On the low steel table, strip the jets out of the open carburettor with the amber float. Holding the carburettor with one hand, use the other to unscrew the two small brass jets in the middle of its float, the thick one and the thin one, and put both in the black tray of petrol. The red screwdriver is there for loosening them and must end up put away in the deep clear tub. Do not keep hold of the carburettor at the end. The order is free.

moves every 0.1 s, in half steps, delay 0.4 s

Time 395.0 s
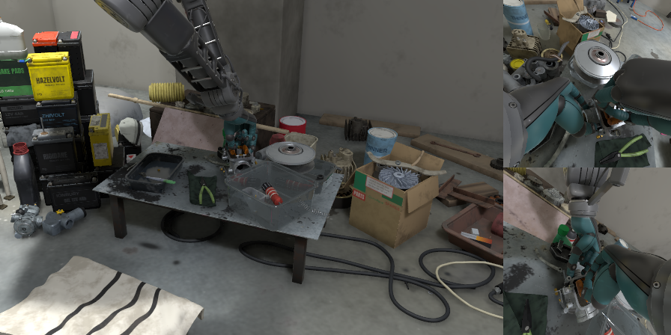C527 R493636539500600500550500587000t518540605i519551606m507544569r490541561e451525460 L492644549475566429412454489017t516476624i515433625m507455562r490457556e444525609

R504502496500484500500e515464554
R504502496500484500500e505488527
R502504496497484501500e498502508 Lt498491498
R502504496497484501500t500503499
R503504499500480500500t500502500i500499500e494510508
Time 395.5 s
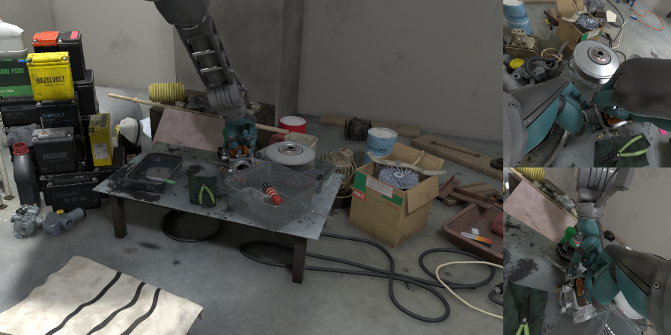C527 R493635539500600501537499593000t518540605i519551606m507543570r490540562e458514472 L492644548475566429412454489017t517476624i515432625m507455562r490457556e444525608

R504504500501458498500t500501500m499501499r500501499
R503504499498436499500i500499500
R503502499497446501500i500499500
R503498499t499502499i500498499e488518510
R503496499500494500500t499501500i500499500m500500501r500500501
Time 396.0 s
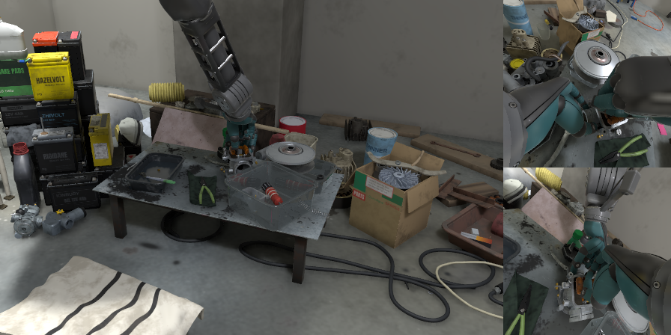C527 R493635539500600501516499599000t518540605i519551607m507543570r490541562e457515475 L492644548475566429412454489017t516476624i515432625m507455562r490457556e444525609

Rt499497500i499505500m500500502r500499503
Rt499494501i499509501r500499504
Rt499493501i499509501m500500502r500499504
Ri499508502m500500502
Ri499503501m500500502
